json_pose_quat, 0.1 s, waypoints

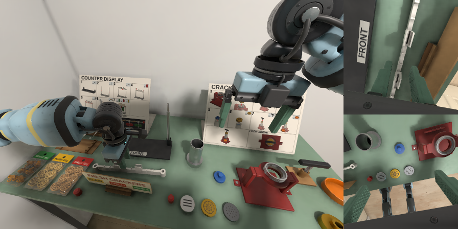R 471 -131 294, 0 0 -100, 0 -100 0, 110. L 453 235 75, 1 1 -100, -100 -8 -1, 30. Base. Camera 212 15 493, 80 13 -59, 17 -99 0
{"right": {"position": [0.471, -0.131, 0.294], "rotation": [0.000, -1.000, 0.000, 0.000], "gripper": 0.110}, "left": {"position": [0.453, 0.235, 0.075], "rotation": [0.005, -0.735, 0.678, 0.001], "gripper": 0.030}, "base": [0.000, 0.000, 0.000]}

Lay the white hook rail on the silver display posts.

{"left": {"position": [0.452, 0.233, 0.045], "rotation": [0.004, -0.735, 0.679, 0.000]}}
